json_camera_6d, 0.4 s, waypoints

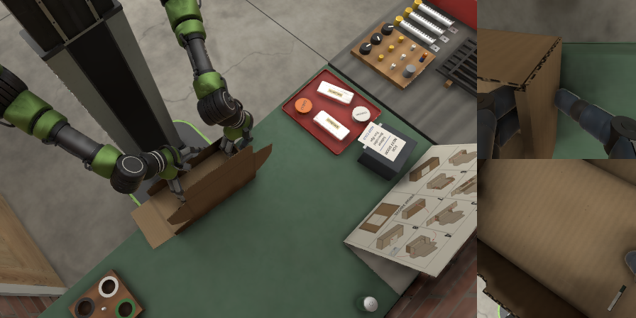R -131 51 1020, 52 36 78, -26 93 -25, 126, tips 0 -85 140, 12 84 141, -12 72 146. L -4 -22 1056, -3 61 79, 82 -44 37, 1, tips 0 5 142, 12 -13 144, -12 -12 144. Base. Camera 989, -4 -38 -92
{"right": {"position": [-0.131, 0.051, 1.020], "rotation": [0.815, 0.075, -0.575, -0.265, 0.930, -0.254], "gripper": 0.126, "thumb": [0.000, -0.085, 0.140], "index": [0.012, 0.084, 0.141], "middle": [-0.012, 0.072, 0.146]}, "left": {"position": [-0.004, -0.022, 1.056], "rotation": [-0.573, -0.660, 0.486, 0.819, -0.436, 0.373], "gripper": 0.001, "thumb": [0.000, 0.005, 0.142], "index": [0.012, -0.013, 0.144], "middle": [-0.012, -0.012, 0.144]}, "base": [0.000, 0.000, 0.000]}

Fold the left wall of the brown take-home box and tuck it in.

{"right": {"position": [-0.124, 0.034, 0.959], "rotation": [0.768, 0.261, -0.585, -0.463, 0.857, -0.226], "gripper": 0.126, "thumb": [0.000, -0.085, 0.140], "index": [0.012, 0.084, 0.141], "middle": [-0.012, 0.083, 0.141]}, "left": {"position": [-0.004, -0.022, 1.056], "rotation": [-0.572, -0.660, 0.487, 0.820, -0.436, 0.372], "gripper": 0.000, "thumb": [0.000, -0.013, 0.133], "index": [0.012, 0.000, 0.139], "middle": [-0.012, 0.003, 0.138]}, "base": [0.000, 0.000, 0.000]}
